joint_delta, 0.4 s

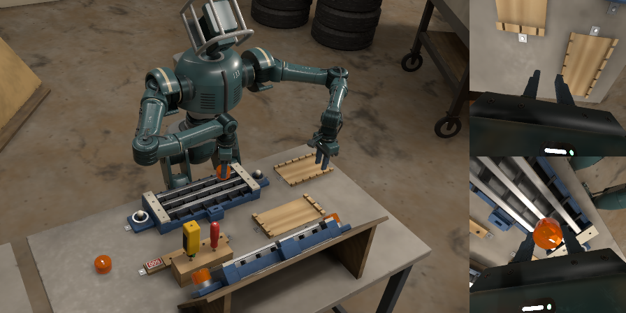R joints 83 35 -86 129 -94 93 33, 317 -92 126, 0 0 -100, -87 50 0, 52. L joints 89 55 -91 103 89 -89 -48, 460 262 131, 0 0 -100, -99 10 0, 30. Torso joints 433. Base. Camera 1508 -858 1296, -65 44 -61, 52 85 7

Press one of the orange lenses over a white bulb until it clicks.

R500294495372490506577490 L500500500500501500500500 B500500500
